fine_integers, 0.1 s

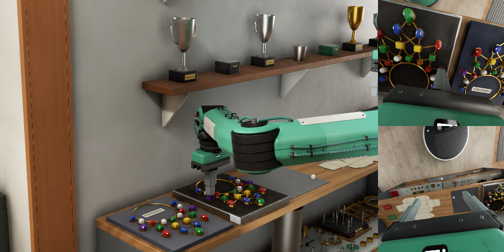R 402 -135 313, 0 0 -100, 0 100 0, 110. L 645 350 52, 0 0 -100, -1 100 0, 0. Camera -387 1483 671, 68 -68 -27, -71 -71 2
40190,-13464,31271,-19,-31397,25,11000,64529,35018,5152,-150,31396,-24,0

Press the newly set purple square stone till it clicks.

40196,-13469,31268,-19,-31407,16,11000,64541,34950,4785,-154,31386,-19,0
